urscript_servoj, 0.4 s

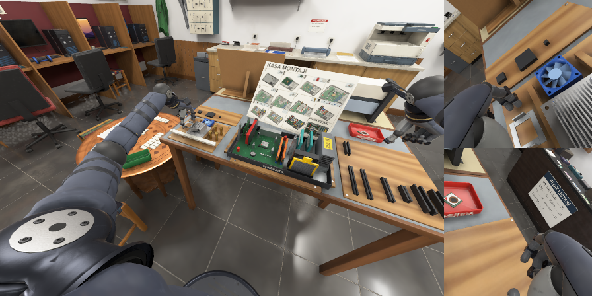R joints 98 24 -95 42 -119 84 -106, 747 -342 921, 0 1 -100, 56 -83 0, 25, tips 17 19 106, 16 75 108, 6 44 74, -10 40 66, -21 39 60. L joints 55 52 -30 66 58 -70 -1, 655 497 826, 0 0 -100, -100 -2 0, 73, tips 15 -4 124, 24 -91 126, 6 -94 125, -10 -41 66, -22 -39 59. Torso joints 546. Base. Camera 125 37 1263, 66 32 -68, 44 -90 0
servoj([1.7163, 0.4228, -1.6539, 0.7378, -2.0788, 1.4677, -1.8474]) # right
rq_move(189) # right
set_thumb([0.017, 0.019, 0.106]) # right
set_index([0.016, 0.075, 0.108]) # right
set_middle([0.006, 0.044, 0.074]) # right
set_ring([-0.010, 0.040, 0.066]) # right
set_little([-0.021, 0.039, 0.060]) # right
servoj([0.9629, 0.9142, -0.5321, 1.1515, 1.0161, -1.2253, -0.0185]) # left
rq_move(61) # left
set_thumb([0.015, -0.004, 0.124]) # left
set_index([0.024, -0.091, 0.126]) # left
set_middle([0.006, -0.094, 0.125]) # left
set_ring([-0.010, -0.041, 0.066]) # left
set_little([-0.022, -0.039, 0.059]) # left
set_torso([0.546])
set_base([0.000, 0.000, 0.0000])

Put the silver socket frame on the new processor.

rq_move(188) # right
set_ring([-0.010, 0.041, 0.065]) # right
servoj([0.9521, 0.9128, -0.5311, 1.1495, 1.0159, -1.2132, -0.0199]) # left
rq_move(99) # left
set_thumb([0.015, -0.015, 0.124]) # left
set_index([0.024, -0.084, 0.126]) # left
set_middle([0.006, -0.085, 0.125]) # left
set_ring([-0.010, -0.041, 0.065]) # left
set_little([-0.021, -0.039, 0.058]) # left
set_base([0.000, 0.000, 0.0004])
